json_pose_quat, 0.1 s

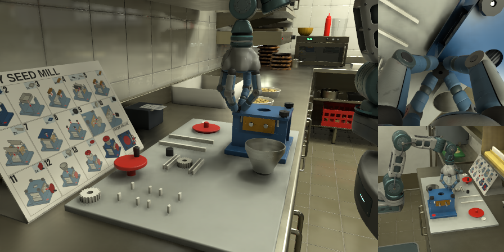R 482 -106 1004, 0 0 -100, -97 25 0, 19, tips 0 -19 156, 18 0 157, 0 19 157, -20 0 157. Base. Camera 308 717 1199, 35 -89 -30, -93 -37 1
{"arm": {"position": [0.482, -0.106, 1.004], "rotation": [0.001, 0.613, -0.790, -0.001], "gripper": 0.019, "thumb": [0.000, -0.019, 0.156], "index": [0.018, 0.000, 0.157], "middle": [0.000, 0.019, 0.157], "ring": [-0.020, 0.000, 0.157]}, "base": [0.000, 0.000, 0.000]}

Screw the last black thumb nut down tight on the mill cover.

{"arm": {"position": [0.482, -0.107, 1.003], "rotation": [0.001, 0.592, -0.806, -0.001], "gripper": 0.004, "thumb": [0.000, -0.003, 0.149], "index": [-0.010, 0.003, 0.140], "middle": [0.000, -0.003, 0.144], "ring": [0.007, 0.003, 0.141]}}
